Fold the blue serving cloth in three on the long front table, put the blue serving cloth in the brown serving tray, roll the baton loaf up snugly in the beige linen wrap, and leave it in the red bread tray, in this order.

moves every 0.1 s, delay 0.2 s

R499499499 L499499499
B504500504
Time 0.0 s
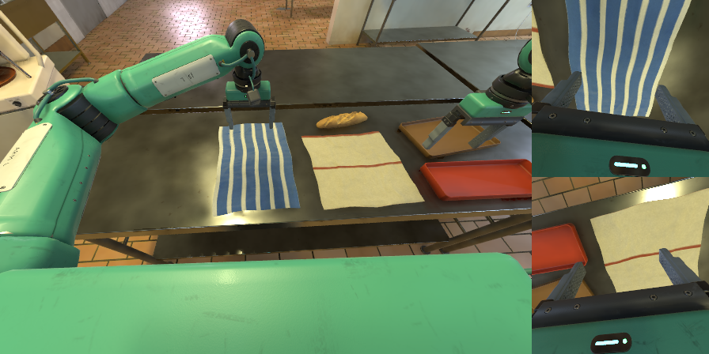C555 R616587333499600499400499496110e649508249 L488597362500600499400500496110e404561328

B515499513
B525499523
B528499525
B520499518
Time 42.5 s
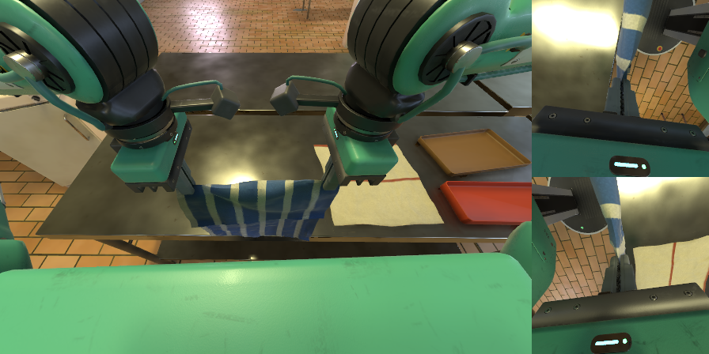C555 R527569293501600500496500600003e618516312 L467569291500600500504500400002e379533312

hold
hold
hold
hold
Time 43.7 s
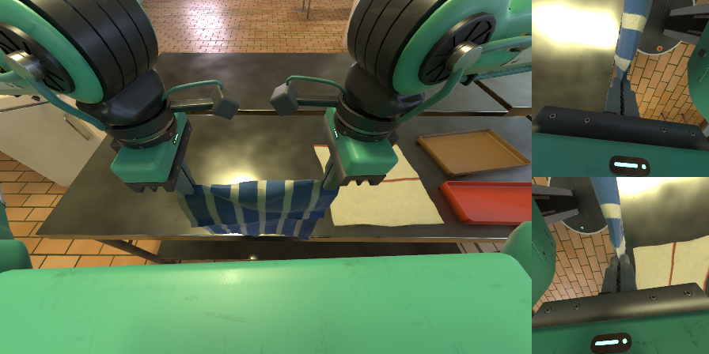C555 R527569293501600500496500600003e618516312 L467569291500600500504500400002e379533312

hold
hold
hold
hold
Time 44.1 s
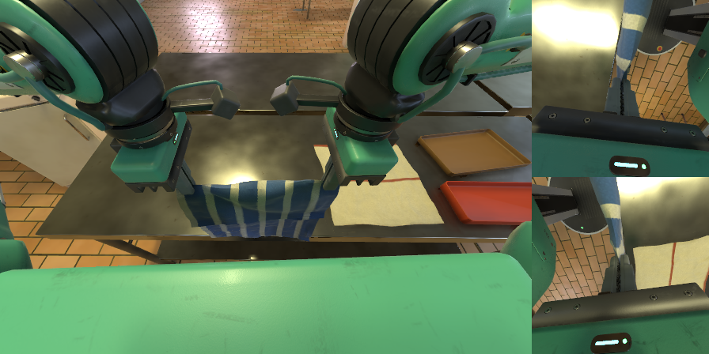C555 R527569293501600500496500600003e618516312 L467569291500600500504500400002e379533312

R499500502 L500500501
R499502506 L500502505
R500507513 L499507513
R500511521 L499511521
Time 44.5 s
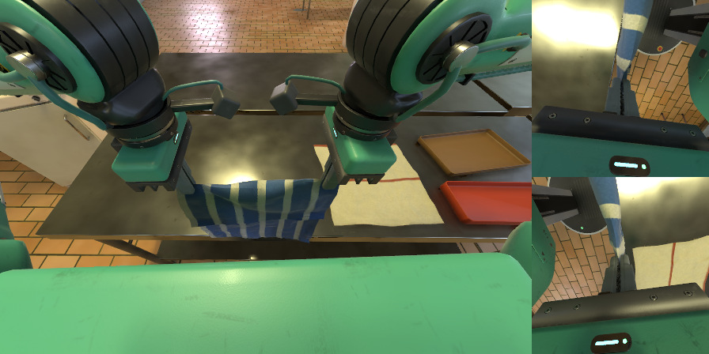C555 R527569294501600500496500600003e618516312 L467570292500600500504500400002e379533312

R499517529 L499517529e494518499
R498522535 L499522534e491510495
R498528539499500500500 L499528539500500500500e491513496
R499532541 L498531542499500500500e495519499
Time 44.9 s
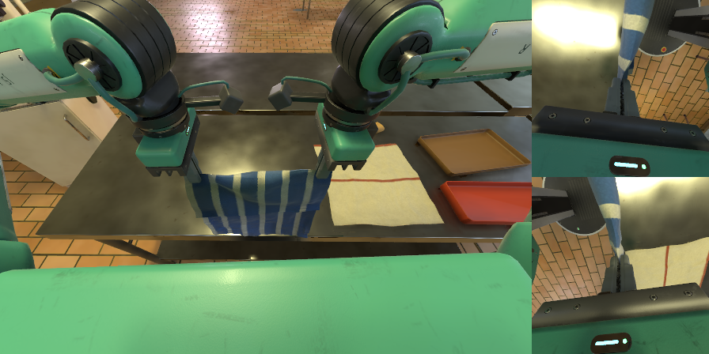C555 R526575304501600500496500600003e618521314 L466576302500600499504499400002e377539312

R499536544498500500500 L498536545497500500500e498527502
R499538547497500500500e497527510 L498538547497500500500e500527503
R498540548495500500500e494526511 L499540547496500499500e504526505
R498540547495501500500e491525512 L499539547496500499500
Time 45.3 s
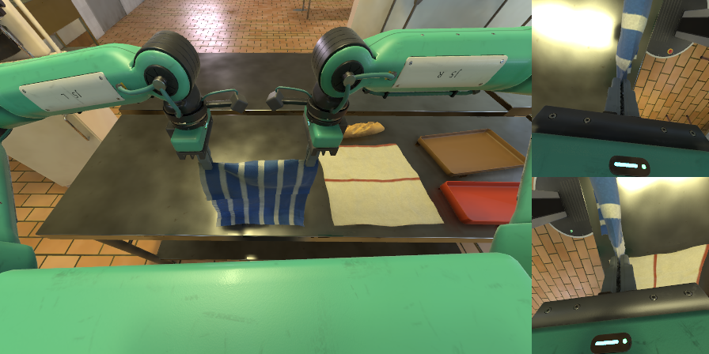C555 R526590322501600496496504600003e619532318 L465590320499600496504496400002e374546311

R499541547496501500500e487527513 L498540547496501500500
R498541547496500500500e486526513 L498540548496501500500
R498540547496500501500e480524514 L499540548495500500500
R498540548495500500500 L499540548495500499500
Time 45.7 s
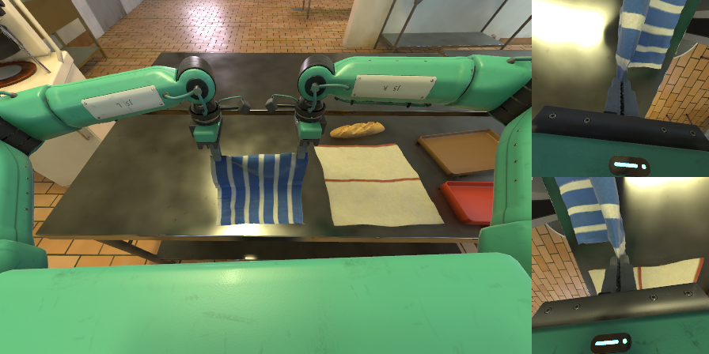C555 R525605340501599489497511599003e615543322 L464605338500599490504490401002e377556313

R498539547495500500500 L499540547496500499500
R498539545496500500500 L499538546496500499500
R498536541496500500500 L499535541496500500500
R498532537496500501500 L500532537496500500500
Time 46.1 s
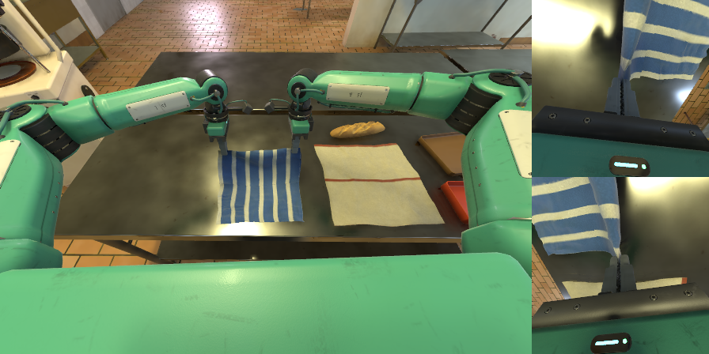C555 R525624363501598480497520598003e606553328 L463624360500598481504481402002e385565318

R498525530497500501500 L500525531497500500500
R499520523497500500517 L500520524497500500518
R499514516498500500500 L500513517
R499509511499500500500 L500509511499500500500
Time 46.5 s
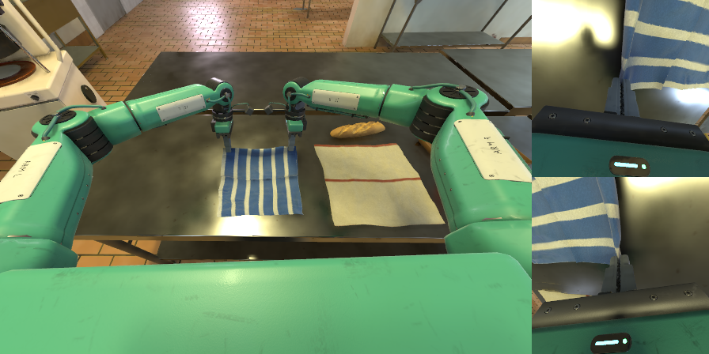C555 R524636376501597475496525597003e595562332 L463637374500597475504475403002e396571323

R499503506 L500504506
R499500503 L501501503
R500499503502500500500 L501499503502500500500
R499500504504500500500 L500500504504500500500
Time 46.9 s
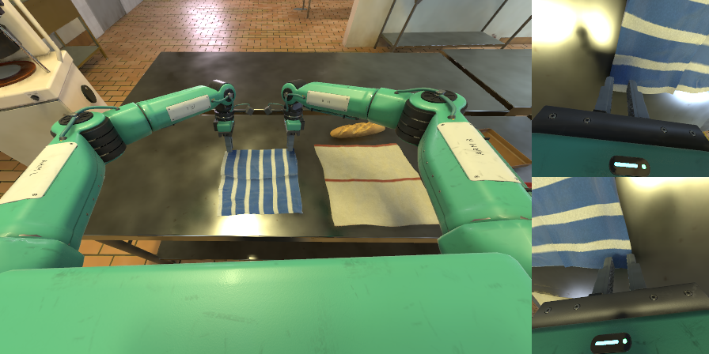C555 R524641382501596472496528596020e589565334 L463641380500596472504472404020e402573325

R499502508507500500500 L499502508507500500500
R500505511509500500500 L500505511509500500500
R500507514511500501500 L500507514511500500500
R500508515511500501500 L500507515511500500500
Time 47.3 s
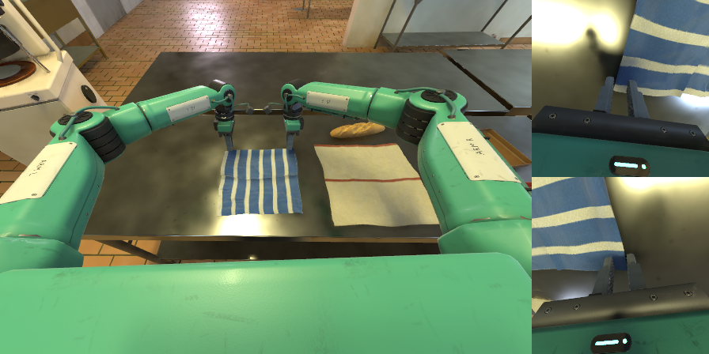C555 R523642384501597477496523597020e589565334 L463642382500597477504477403020e401573325

R500505516510500500500 L499504516510500500500
R499500515509501500508 L499499515509500500508
R499492508506501500500 L499492508506500500500
R500485498503500500512 L500485499503500500519
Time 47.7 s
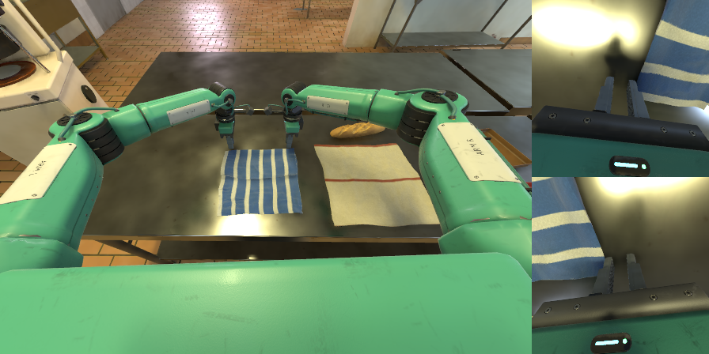C555 R523645392501600494496506600020e590566333 L462645390500600494504494400020e401574325

R501479488502500500500 L501480487502500500500
R501477478502500501506 L501478477502500500507
R501479464e522484493 L501480464
R502485453501500500500 L501485453501500500500
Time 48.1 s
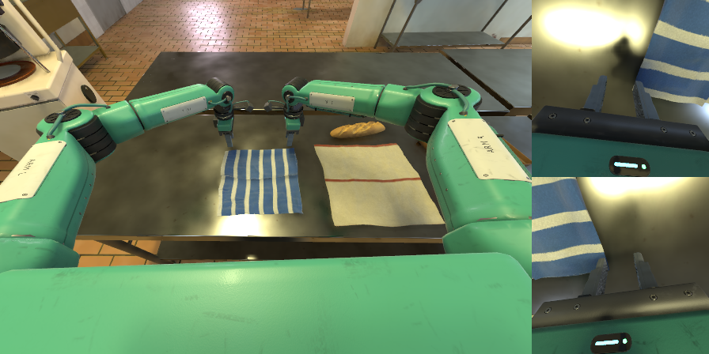C555 R523639390501600499497501600046e592562333 L463639388500600499503499400046e398571324

R502492445 L501493444
R502498440 L501499439
R502500438500500500500 L502502437
R503501436 L502502436
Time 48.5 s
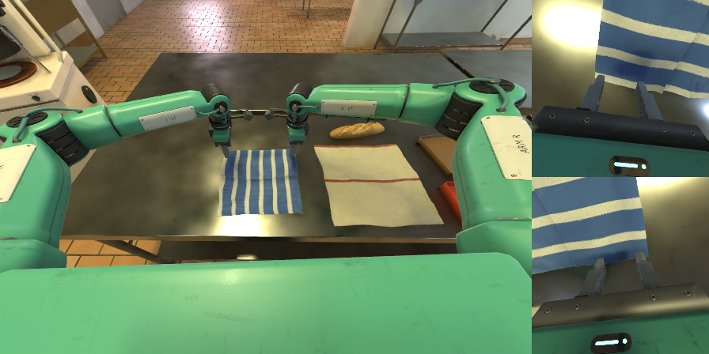C555 R524635371500600501497499600046e604557329 L463635369500600501503501400046e386569319

R503501437e516499491 L502502437
R503501438e512499493 L502502437e487501490
R502503440e510502494 L501503440
R502505444e505505496 L501505444
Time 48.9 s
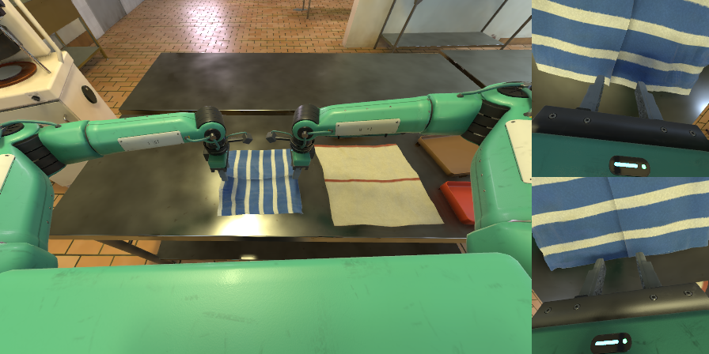C555 R526635345500600501497499600046e613556324 L464635343500600501503501400046e377570312

R502509452 L501509451
R502512461 L501513460
R501515473 L501515473
R501515482 L501515481500500500500
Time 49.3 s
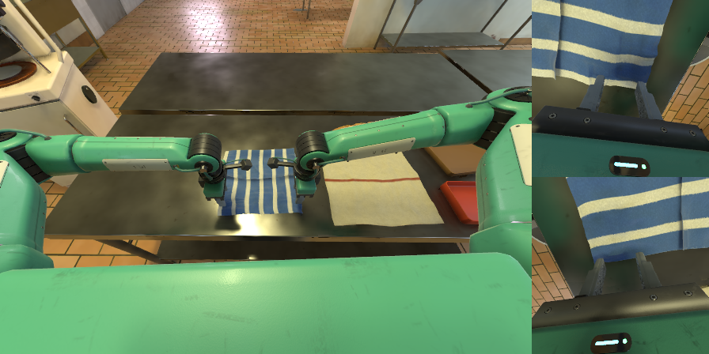C555 R527638323500600501497499600046e616557323 L464638321500600501503501400046e373572309

R500512489 L500511489
R500507492 L500508492
R500503495
hold
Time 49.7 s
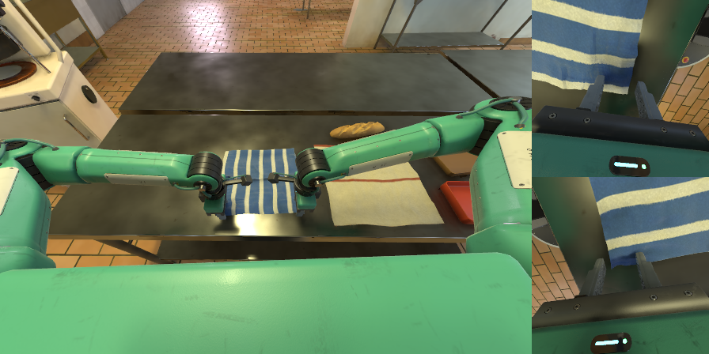C555 R527643316500600500497500600046e616562322 L465643314500600501503501400046e373576307

hold
hold
R498502498 L500502498
R495506494501501500500 L499506496500501500500
R494509493 L499509495
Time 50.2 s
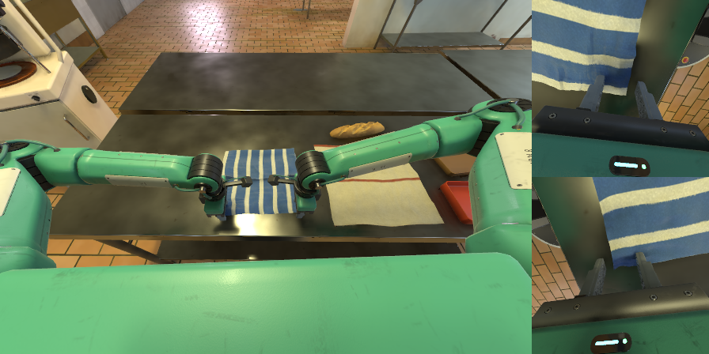C555 R527644316500600500496500600046e616563322 L465644314500600501503501400046e373577307

R496509495 L499510496
R498508497 L500509498
R499505498500500500500 L500505499
hold
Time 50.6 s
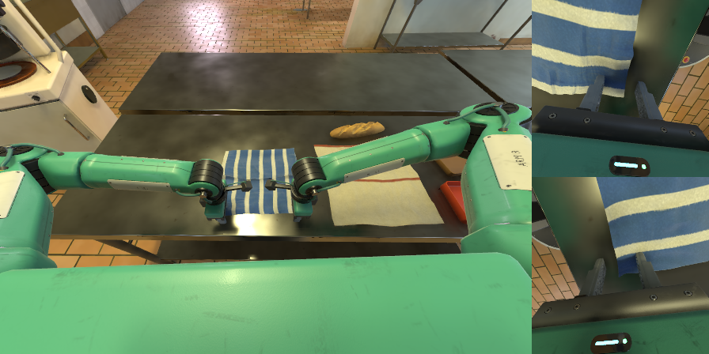C555 R525647314500600501497499600046e614566324 L464648312500600501503501400046e373579307

R500503499 L500504499
R500502499 L500503499
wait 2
R500502501499500500491 L500503501499500500491
R500502503499500500482 L500502503499500500481
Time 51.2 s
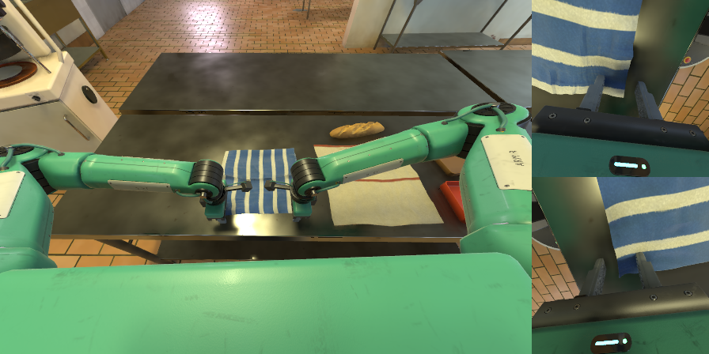C555 R525647314500600502497498600046e613566324 L464648313500600502503502400046e373579307

R500502503 L500502503
R500502503499500500490 L500503502499500500490
R501502503 L500503503
R501503503500500500491 L500503503499500500492
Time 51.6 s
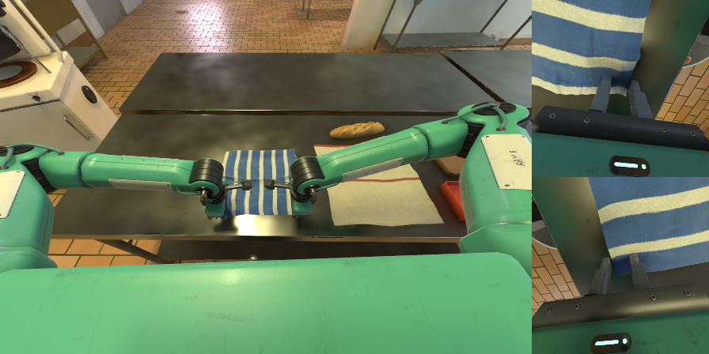C555 R525647315501600502497499600027e613566324 L464647314500600501503501400027e373579307

R501503504 L500503503
R500503503499500500495 L500503503499500500495
R500503503 L499503503
R501503502 L499503502
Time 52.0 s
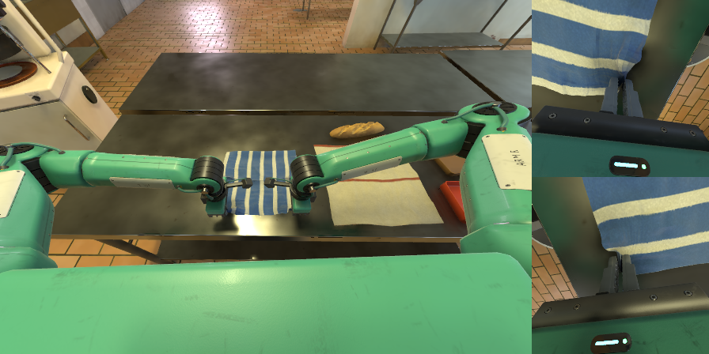C555 R525647317501600502497498600007e613566324 L464647315499600501503501400009e373579308

R501503502 L500503502
R501503502 L500503502
L500503501500500500490
hold
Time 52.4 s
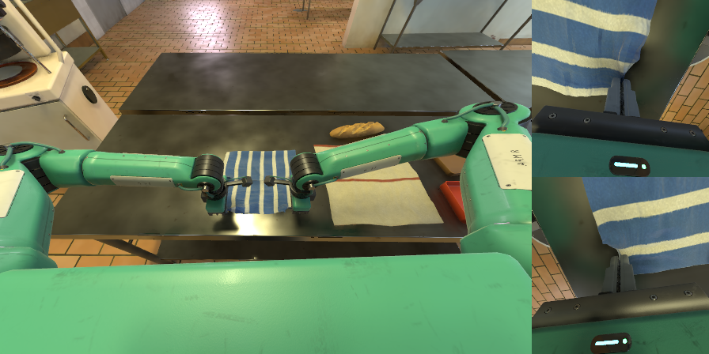C555 R525647318501600501497499600002e613566324 L464647316500600500503500400003e373578308

hold
R500499502 L500499502
R500494504500500501500 L500494504
R500486508499500501500 L500486508499500500500
R501478512 L500478511
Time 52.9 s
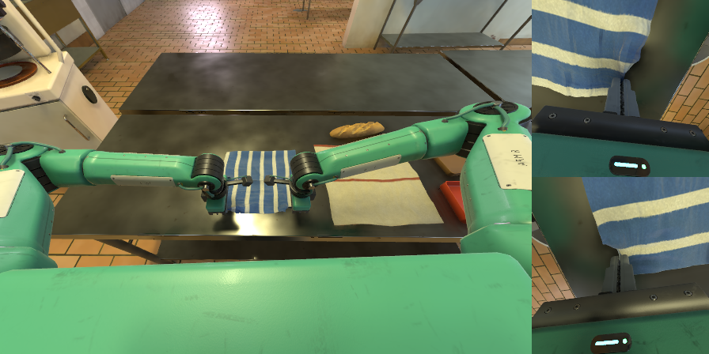C555 R525647318501600500497500600002e613565324 L464647317499600500503500400003e373578308

R500473519498499500500 L500473518498499500500
R500471526496499500500 L500471526497499500500
R500473533494499500500 L501473533495500500500
R501476540493500500500e496486504 L501476539493500500500
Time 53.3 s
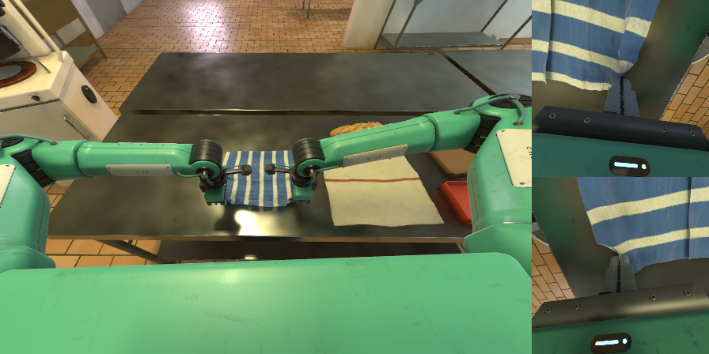C555 R525639323500600499497501600002e615560323 L464639322500600498504498400003e373574309

R501483543492500500500e491491506 L501482542491500499500
R500488545491500500500e486497509 L501488544490500499500
R500496545489499500500 L500495545489500500500
R500502545489499500500 L500502545489500500500
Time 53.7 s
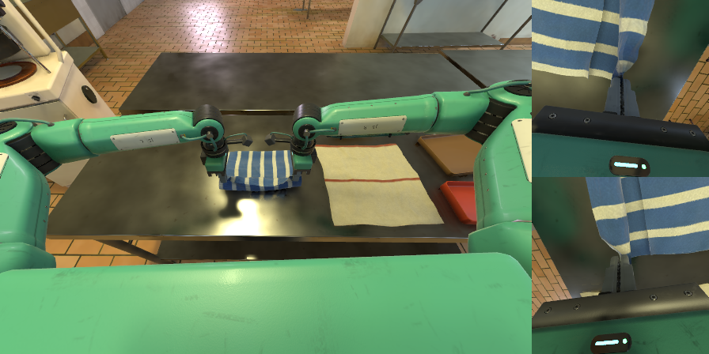C555 R525630337500600490497510599002e613555324 L464631336500599490504490401003e377568313

R500509543489500499500 L501509542489500500500
R500514540490500499500 L501514540490500500500
R500518536491500500500 L500517535492500500500
R501520531493500500500 L499519531493500500500
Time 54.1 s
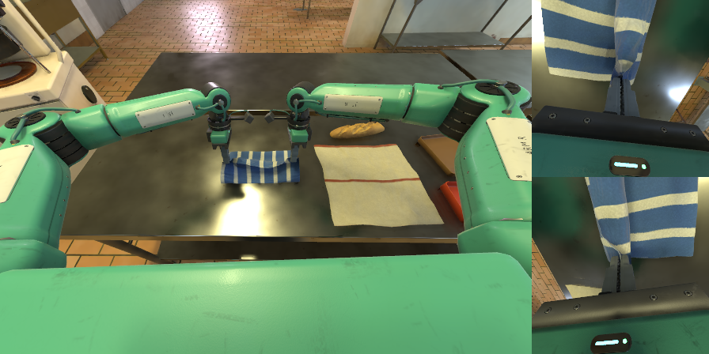C555 R524630359501596472496528596002e604558329 L465631357501596471504471404003e388569319

R500520525495500500500 L500519525495500500500
R500517519496500499518 L500518519496500500518
R500512512 L500513512
R500507507499500500500 L500508507499500500500
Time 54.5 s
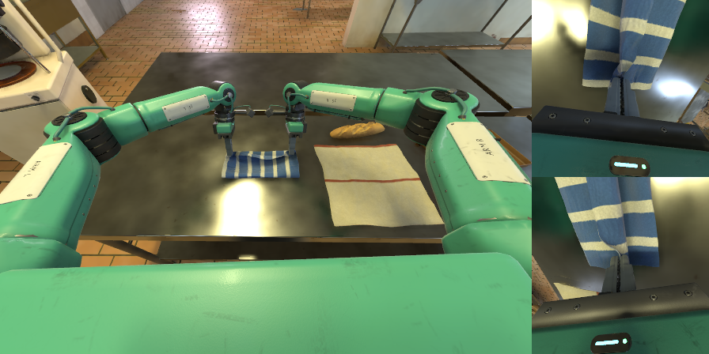C555 R524638373501592461496539592002e592565333 L465638371501592460504460408003e401573324

R500504504 L500503503
R500501502 L500500502
R500500503503500500500 L500500503503500500500
R500500505506500500500 L499501505506500500500
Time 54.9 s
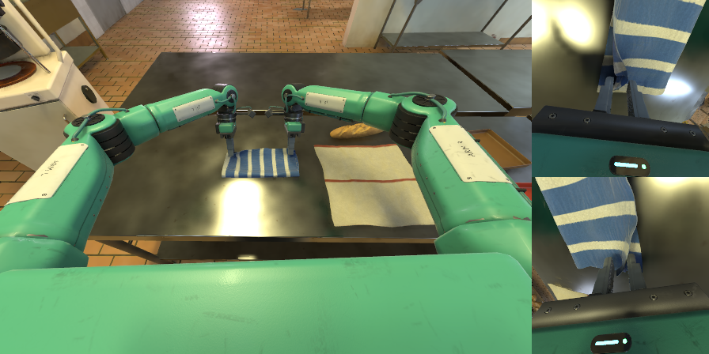C555 R524642377501591458497542591020e586568334 L465642375502591458504458409021e406575326

R500503508510500500500 L499503508510500500500
R500505511514500500500 L500504511514500501500
R500507513516500500500 L500506513516500501500
R500507515517500501500 L500507515516500500500
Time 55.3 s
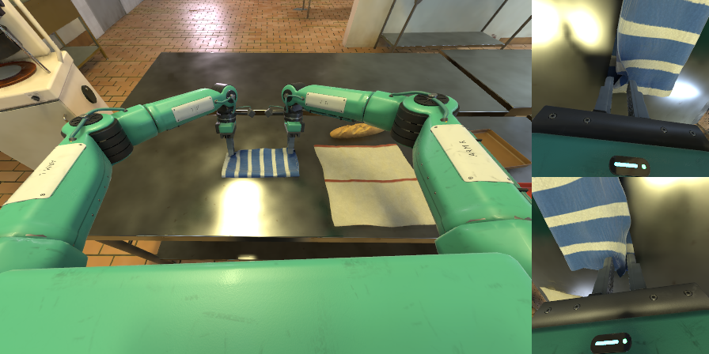C555 R524643379501593463496537593020e587567334 L464643377501593463504463407021e404575326

R500504516516501501500 L499505516516500500500
R499500516513500500503 L499501515514501501503
R499495510508498500500 L499495510509502500500
R500491503505495500506 L500491504504505500508
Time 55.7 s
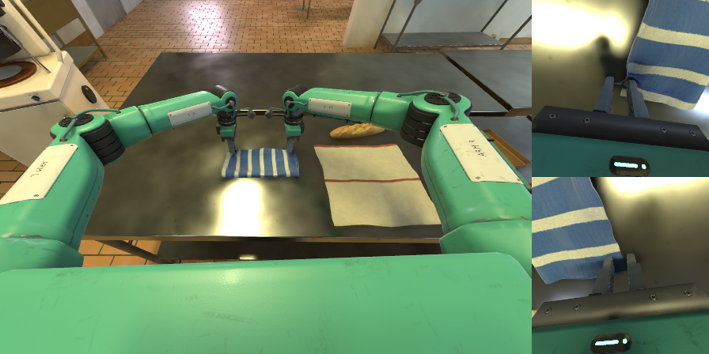C555 R524646386500599488496512599020e592566333 L464646384501599487504487401021e400574324

R501487500503490501500 L500487500502510500500
R501484499503484501507e504490499 L501484498503516499507
R501483497503477501500 L500484497503523499500
R500485495503471502506 L499486495503530499506
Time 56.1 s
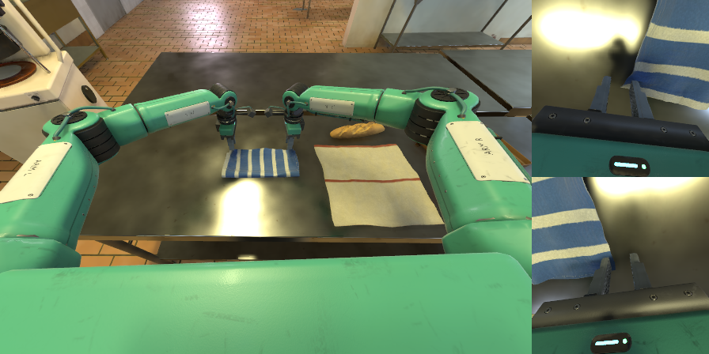C555 R524644389500600496491504600029e593564332 L464644387500600496498496400029e399572324

R500490494502466502500 L499490494502534498500
R501494493502463502505 L499493493501536498506
R501495492502462502500 L500495492501538498500
R502495492502462502506 L499495492502538498506
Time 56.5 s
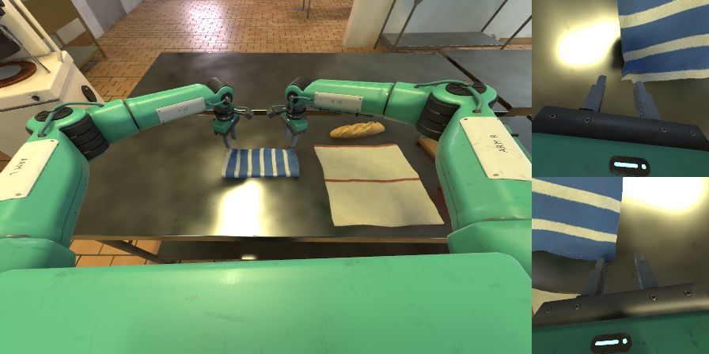C555 R524638389498600500456500590042e597560332 L464638386501600500463500407042e395569323

R501495492502463502500 L500495491502538498500e496496499
R501495492502463502505 L500495491501537499504
R501497491502465502500 L499497491501534499500
R502500490501469501500 L499500490501531499500
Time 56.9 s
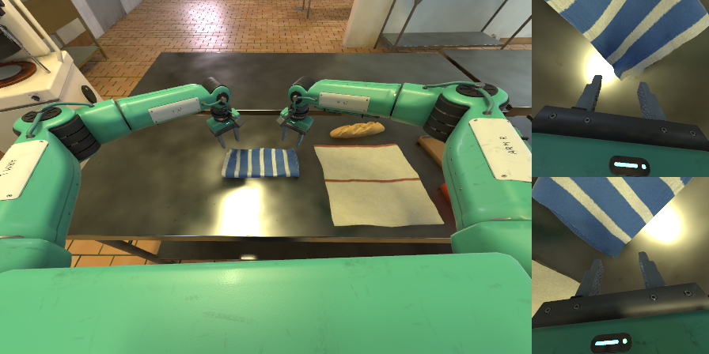C555 R525636385495600500412496547053e601560330 L464636383505600501415504447054e391568321

R501504489501476501500 L499504488501524499500
R501506488501484501500 L499507488500517499500
R502507488501492500500e504502498 L499508489500509499500
R502507490500497500503e502501499 L499507491500503500503
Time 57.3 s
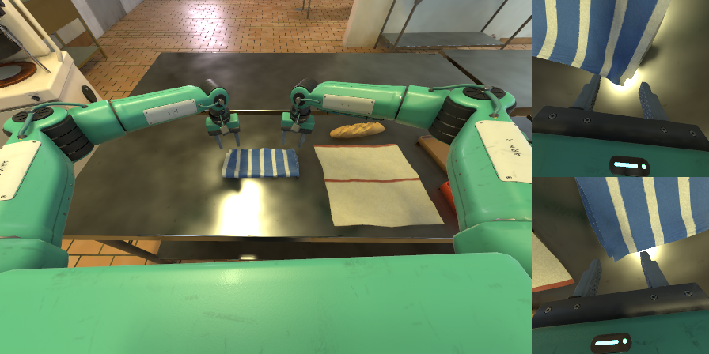C555 R525636382493600499400493504058e604561329 L463636379506600499401506488058e389567320

R501504494 L500504494
R500501498500500500500
hold
hold
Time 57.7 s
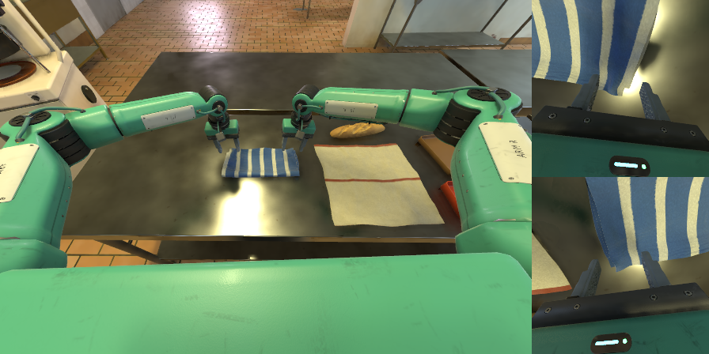C555 R526639378493600499400493497061e605561328 L463639376507600499400507496061e387569319

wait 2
R501502499 L500503499
R502509499 L500510501
R503515499 L500515503
R503516499 L501516503
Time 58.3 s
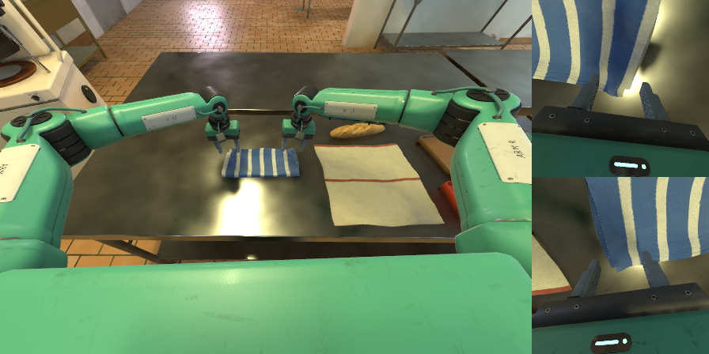C555 R526640378493600499400493497061e605561328 L463640376507600499400507496061e387569319

R502516498 L500516502
R501515498 L500516500
R500513498 L500514499
hold
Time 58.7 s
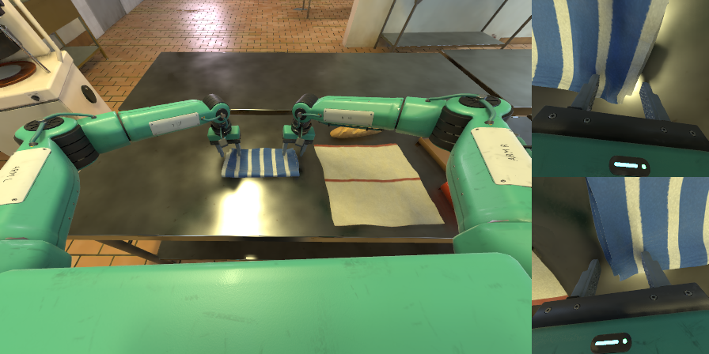C555 R527647378493600499400493497061e605564328 L463647377507600499400507496061e389572319

R499508499499500500487 L501508499499500499488
R496506499 L504505499
R492504498499500502478 L508504499500500497480
R487502498 L512502498
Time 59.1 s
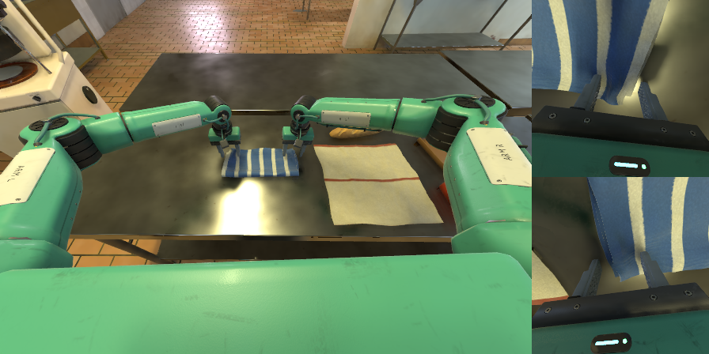C555 R528647380496600500400496497049e604565330 L462648379504600499400504496050e390573321

R489502498499499503487 L509501498500501498490
R490501498 L509501498499501498490
R493501498500500502490 L507501498499500499490
R492501498500500501490 L508500498500500500490
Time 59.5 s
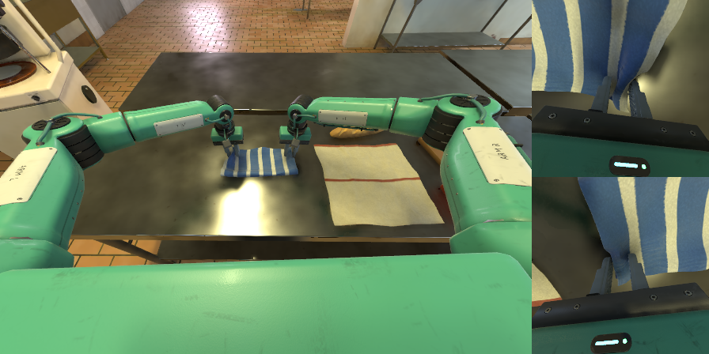C555 R524647379494600499400494496024e602565329 L466647378506600499400506496026e391573321

R493502498500500500493 L507501499500500500491
R493502499500500500493 L507501499500500500492
R495502499500500500495 L506502499500500500495
R496502499 L504501499500500500495
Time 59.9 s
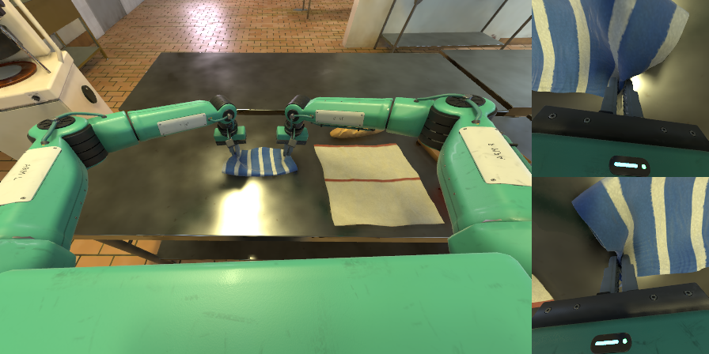C555 R521647378493600499400493496006e601566330 L469647378507600499400507496009e393573322

hold
hold
hold
hold
hold
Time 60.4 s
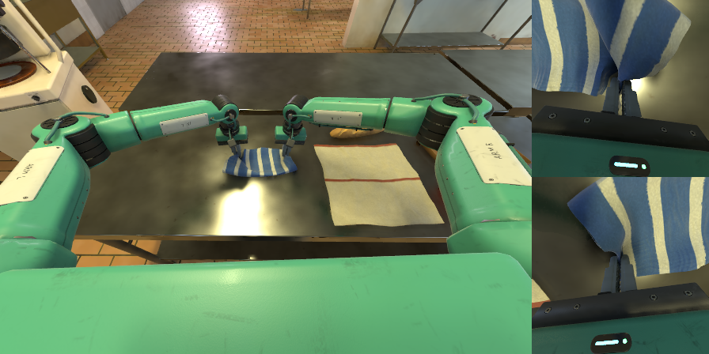C555 R519647378493600499400493496004e599566331 L470647378507600499400507496006e394573322

R500497498 L500497498
R501492496 L500491497
R502482495 L499482495
R503472493 L498473493
R503464492 L497465491500500500490
R503458492 L497458491
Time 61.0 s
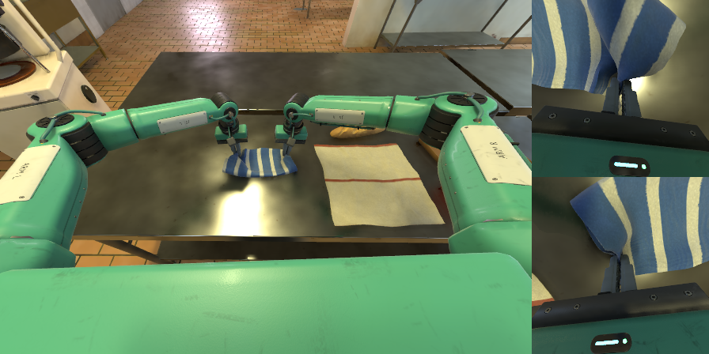C555 R520644377493600499400493496003e601564329 L470644376507600499400507496006e393572321

R503453493 L497453492500500500500
R502450494 L498450493
R502452495e503477498 L498452495
R501456496e500478499 L498456496
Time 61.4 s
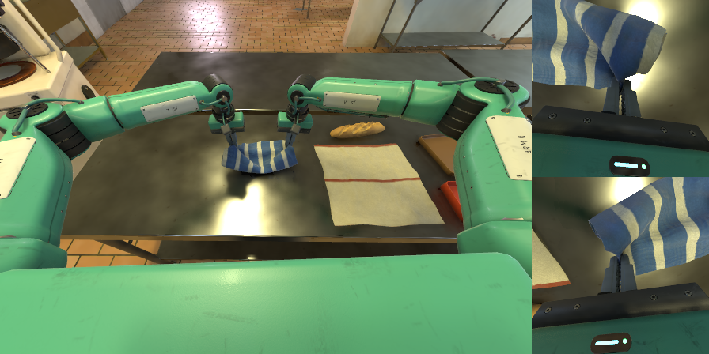C555 R521627374493600499400493497003e605556328 L469627374507600499400507496005e389564320

R502466498e501483498 L499466497
R501478498 L500478497
R501488499 L500488498
hold
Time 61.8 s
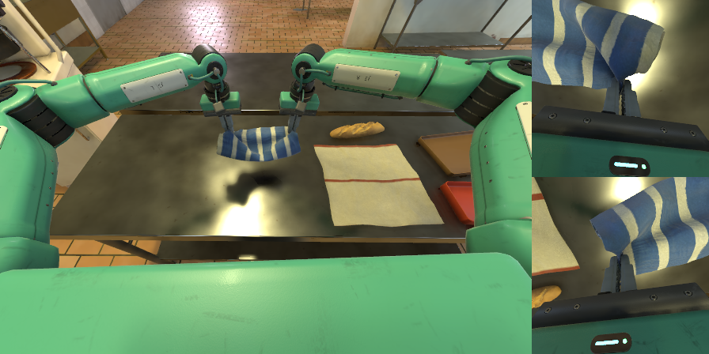C555 R522609373493600499400493497003e607547327 L468609372507600499400507496005e387556320

hold
hold
hold
R500499498
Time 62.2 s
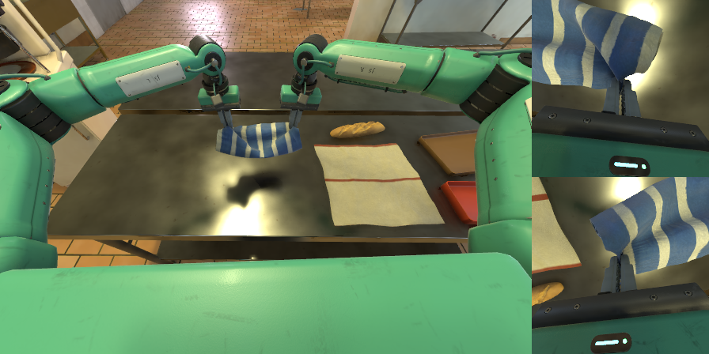C555 R522606373493600499400493497003e607545327 L468606372507600499400507496005e387554320

hold
R500499498
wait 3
B500499500
B500495500
B500488500
B499481499
B499475499
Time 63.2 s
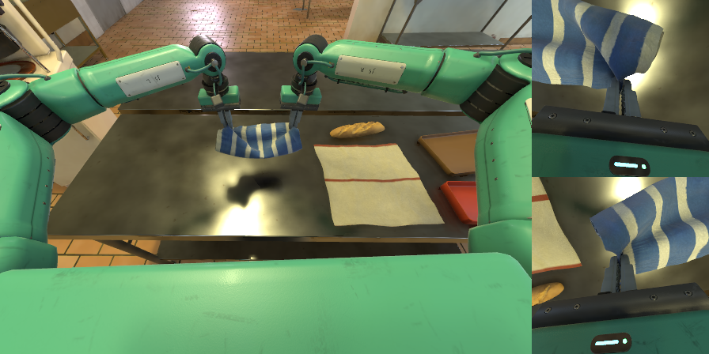C555 R522606373493600499400493497003e608545327 L468606372507600499400507496005e388554320

B499470499
B499464499
B499458498
B499454498
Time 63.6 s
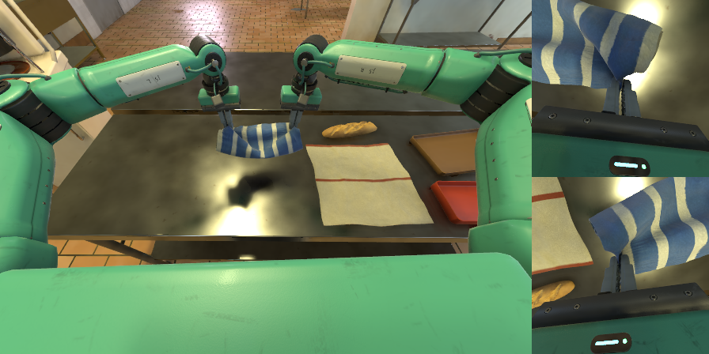C555 R522606373493600499400493497003e607545327 L469606372507600499400507496005e387554320

B499449498
B498444498
B498440498
B498437498
